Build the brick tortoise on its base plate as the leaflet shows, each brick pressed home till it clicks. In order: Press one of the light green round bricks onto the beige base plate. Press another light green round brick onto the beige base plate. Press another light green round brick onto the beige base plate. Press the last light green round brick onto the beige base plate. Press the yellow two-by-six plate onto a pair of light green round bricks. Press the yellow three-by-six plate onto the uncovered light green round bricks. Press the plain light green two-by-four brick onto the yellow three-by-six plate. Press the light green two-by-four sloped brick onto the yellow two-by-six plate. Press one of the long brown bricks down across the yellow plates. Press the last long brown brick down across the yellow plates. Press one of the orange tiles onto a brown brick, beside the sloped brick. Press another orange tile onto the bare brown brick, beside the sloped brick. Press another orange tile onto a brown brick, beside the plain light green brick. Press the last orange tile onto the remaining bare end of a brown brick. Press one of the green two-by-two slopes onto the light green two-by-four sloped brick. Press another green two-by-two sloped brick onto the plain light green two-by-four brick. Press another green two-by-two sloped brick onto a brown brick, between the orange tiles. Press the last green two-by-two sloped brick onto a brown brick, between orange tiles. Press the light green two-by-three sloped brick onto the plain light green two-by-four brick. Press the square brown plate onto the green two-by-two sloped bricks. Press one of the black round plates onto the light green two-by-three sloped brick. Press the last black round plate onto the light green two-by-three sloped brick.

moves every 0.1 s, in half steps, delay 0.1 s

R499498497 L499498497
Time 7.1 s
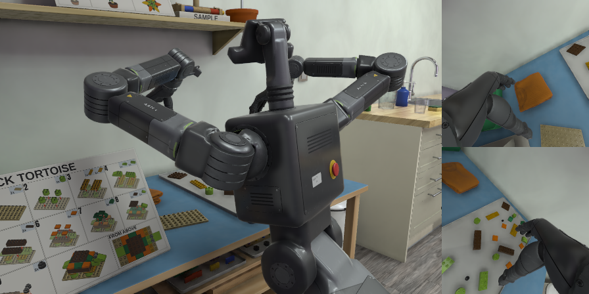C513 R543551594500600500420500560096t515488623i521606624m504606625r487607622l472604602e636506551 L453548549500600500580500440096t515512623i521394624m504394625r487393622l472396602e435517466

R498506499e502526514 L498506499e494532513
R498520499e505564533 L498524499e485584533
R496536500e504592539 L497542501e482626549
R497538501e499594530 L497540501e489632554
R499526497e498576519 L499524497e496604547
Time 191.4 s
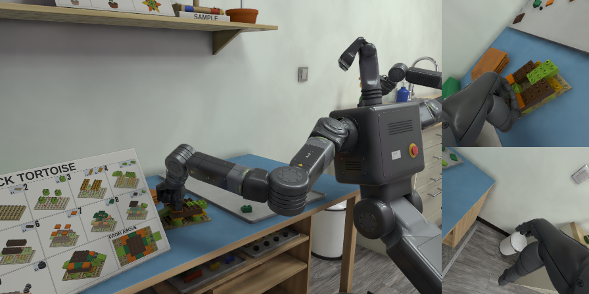C513 R672558672500600500442500581096t515488623i521606624m504606625r487607622l472604602e750526611 L467612523499600501543501410000t518460602i520448603m507456568r490460561l479460555e542574465

L500520498m500500499l500500499e502510501
L500524498i499494504m500500502r500499501l500500501
L500526498t499505504m500500503r500500503l500500502
Lm500500504l501500503
Lr500500503
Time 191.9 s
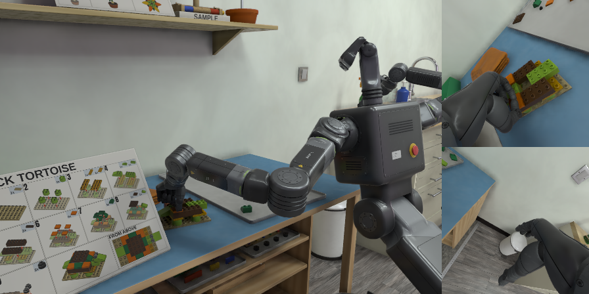C513 R672558672500600500442500581096t515488623i521606624m504606625r487607622l472604602e750526611 L467612523499600501543501410000t518460602i520447602m507456569r490459561l478460555e542575465

Lm500500503
Lr500500502l500501501
L500524498l500501501
L500510498i498494506
L500494498l500500501
L500476500m500500501
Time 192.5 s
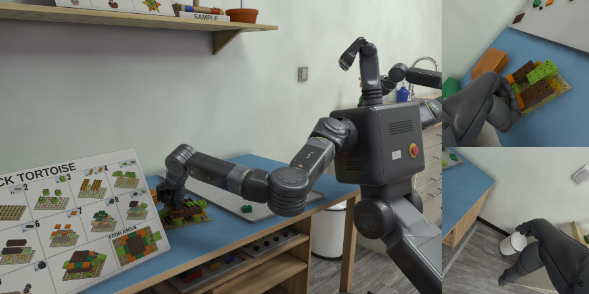C513 R672558672500600500442500581096t515488623i521606624m504606625r487607622l472604602e750526611 L467611523500600500543501410000t518461603i520447603m507456572r490459564l479461558e542574465

L502462508500502500500t500503502
L511456537500508500500t500505501i499495500r500500501
L520466569500514500500t500509500i499489500m500500501l500500501e475490514
L525480599500520500500t499513500i498485500r500500502
L529492614500524500500t499511501m499500501
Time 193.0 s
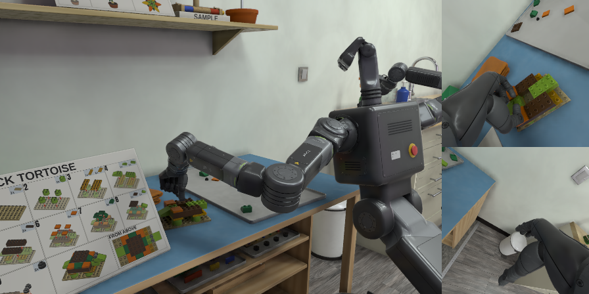C513 R672558672500600500442500581096t515488623i521606624m504606625r487607622l472604602e751526610 L469604531500600500537500407010t517471606i518435608m507456573r490459565l478461559e539572466

L530496618500524500500t499508502
L532498618500524500500t500504500m500500501
L532500618500524500500
L532500618500526500500
L532500618500524500500
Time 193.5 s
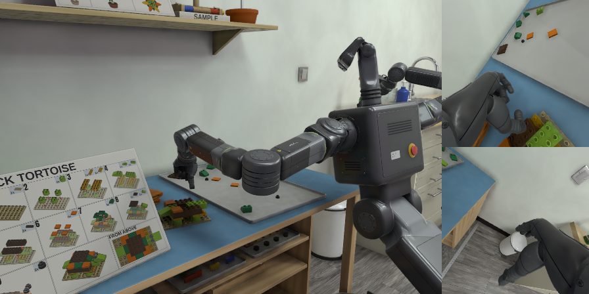C513 R672558672500600500442500581096t515488623i521606624m504606625r487607622l472604602e751526611 L477603559500600500517500401024t517481607i516426608m506456574r490459566l478461559e527564474

L532500618500524500500
L531500616502524500500
L531498616502524500500
L532498618502524500500e448450592
L531498616500524500500e453448599
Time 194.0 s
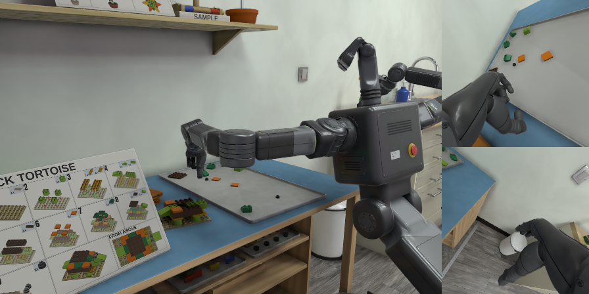C513 R672558672500600500442500581096t515488623i521606624m504606625r487607622l472604602e751526611 L484603588500600500496500400024t517481606i516426608m506456574r490459566l478461559e513553491

L529498616500524502500e463454605
L531500616500524502500e470464610
L531500616502524500500e477472612
L531498616502524500500
L532506612502524500500
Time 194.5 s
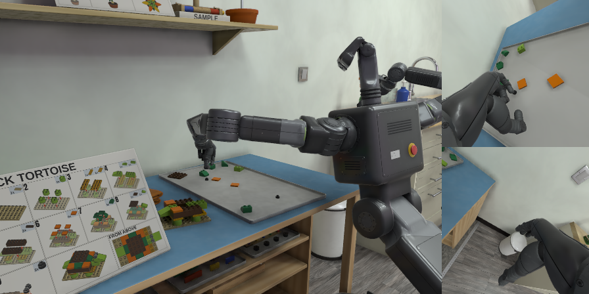C513 R672558672500600500442500581096t515488623i521606624m504606625r487607622l472604602e751526611 L492604616501600499476500403024t517481606i516426608m506456574r490459566l478461559e504543518

L530514602502522500500
L520538569500514500500
L508554535500508502500
L502554508
L500540500e499514506
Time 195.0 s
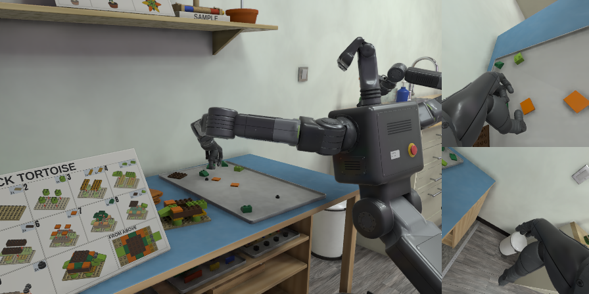C513 R672558673500600500442500581096t515488623i521606624m504606625r487607622l472604602e751526611 L497612635500600499463499407024t517481606i516426608m506456574r490459566l478461559e503545540

L499520496
L500508498
hold
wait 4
L501496496
L501496494
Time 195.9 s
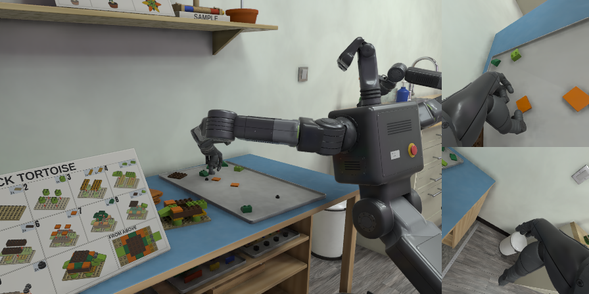C513 R672558672500600500442500581096t515488623i521606624m504606625r487607622l472604602e751526611 L497616635500600500463500407024t517481606i516426608m506456574r490459566l478461559e503547541

hold
hold
hold
L500518500
L500538500
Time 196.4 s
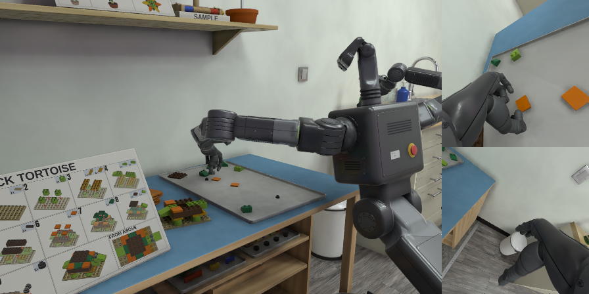C513 R672558672500600500442500581096t515488623i521606624m504606625r487607622l472604602e751526611 L497616634500600500463500407024t517481606i516426608m506456574r490459566l478461559e502547541

L500542498
L500530498
L502516500502500500500
L502508500t500498500i500503500
L501504498t500496500i500505500
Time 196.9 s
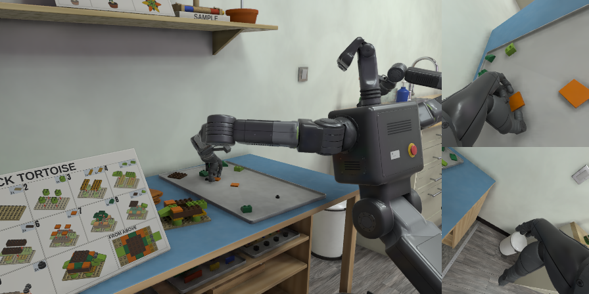C513 R672558672500600500442500581096t515488623i521606624m504606625r487607622l472604602e751526611 L497624634500600500463500407024t517481606i516426608m506456574r490459566l478461559e502551542

Lt500496500
Li500505500
L500500498t500497500i500505500
hold
L500500498t500500499i500501500
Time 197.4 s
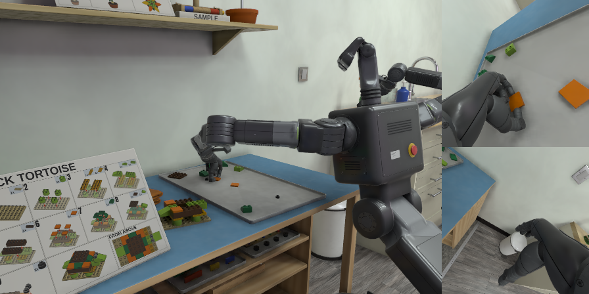C513 R672558672500600500442500581096t515488623i521606624m504606625r487607622l472604602e751526611 L497624634500600500463501407017t517476606i517433607m506456574r490459566l478461559e502552542

Lt500494498i501506498m500500497r500500498l501500499
Lt501489496i502511495r500500497l501500497
Lt501487496i502512494m500500497
Lt502486496i503514494m500500497r500500497
Lt502486495m500500497r500500497l501500498
L500496498m500500497l501500498
L501492498t501486495m500500497r500500497l500500498
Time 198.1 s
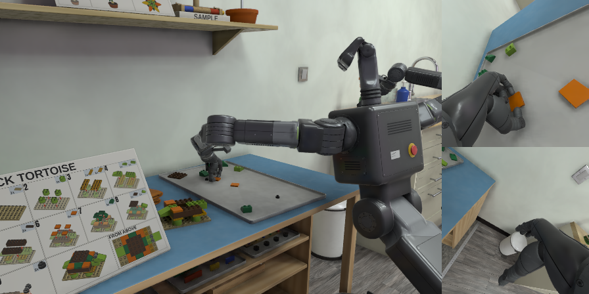C513 R672558672500600500442500581096t515488623i521606624m504606625r487607622l472604602e751526611 L497624634500600500463500407015t517475606i519433608m507456569r491459562l479461556e502551542

L501482498i501515493m500500497l500500498
L500464500m500500497r499500497l500500498e501478496
L500442500e501468496
L502420500m500500497r500499498l500499498e502462491
L497416478500504500500e500468475
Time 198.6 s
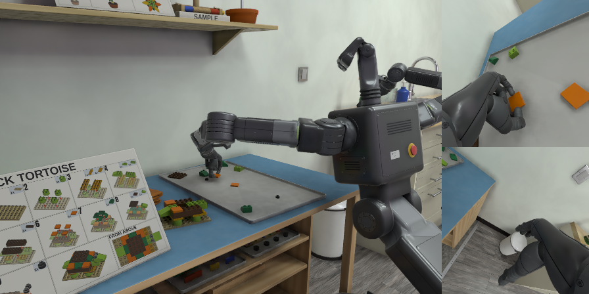C513 R672558672500600500442500581096t515488623i521606624m504606625r487607622l472604602e750526611 L497616634500600500463500407015t517475607i517433608m507456565r490460558l479461553e503546540

L487424445500512500500e500476449
L479450410500520500500m500499499r499499499l500499499
L472474389500526498500
L472492379500528498500
L469500378498530500500r500499499l500499500
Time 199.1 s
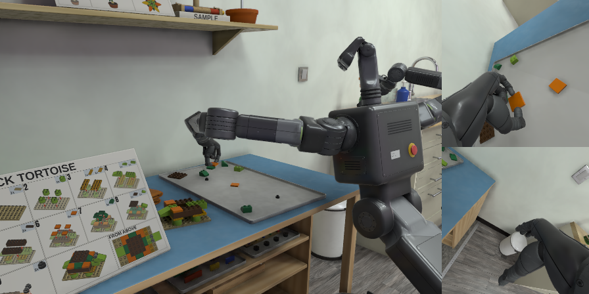C513 R672558672500600500442500581096t515488623i521606624m504606625r487607622l472604602e751526611 L493603620500600500452500412016t517475607i517433608m507455563r490458557l478459551e503544527

L471500377498530500500
L471500375498530499500
L471498375500530498500e515510435
L469500378500530500500e517508443
L470500380500528500500e517510449
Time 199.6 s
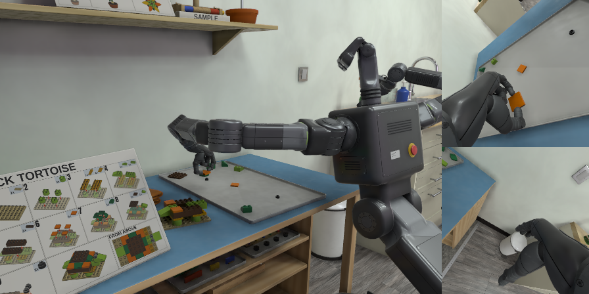C513 R672558672500600500442500581096t515488623i521606624m504606625r487607622l472604602e751526611 L486603589500600500432500426016t517475607i517433608m507455563r490457556l478458551e506549509

L469498378498528500500
L469500378498530500500
L470500382498530500500
L472504389498526499500
L476508405498522499500
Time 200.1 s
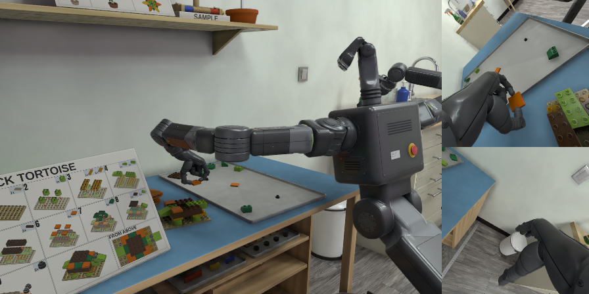C513 R672558672500600500442500581096t515488623i521606624m504606625r487607622l472604602e751526611 L479603560500600501417500445016t517475607i517433608m507455563r490457556l478458551e510552497

L482518430498518500500
L490526459
L495524481498504500500
L499514494
L500504500498502500500
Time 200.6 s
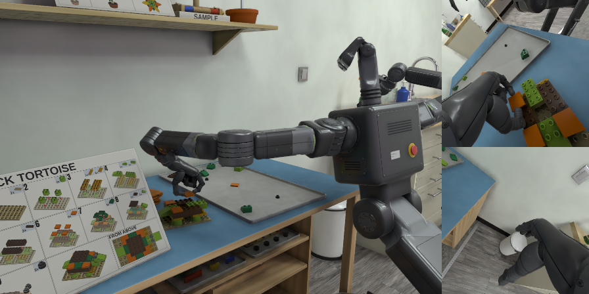C513 R672558672500600500442500581096t515488623i521606624m504606625r487607622l472604602e751526611 L475608544500600500410501456016t517475607i517433608m507455563r490457556l478458551e512553493

hold
hold
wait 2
L501498504
L501498506
hold
